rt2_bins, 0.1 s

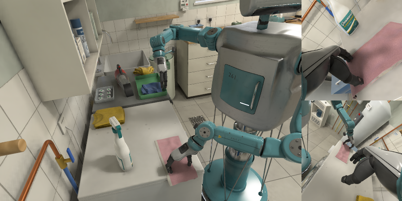R 352 -296 1098, 1 0 -100, 50 86 0, 60, tips 16 10 125, 21 84 125, 4 84 125. L 506 37 866, 1 -1 -100, -95 30 -1, 73, tips 16 -3 125, 21 -90 126, 4 -91 126. Base. Camera 821 461 1555, -38 -76 -53, -86 50 -10

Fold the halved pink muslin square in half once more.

0 128 128 128 128 128 128 96 128 128 128 128 128 128 128 128 128 129 130 128 128 128 128 74 129 125 128 128 131 128 127 130 128 128 128 128
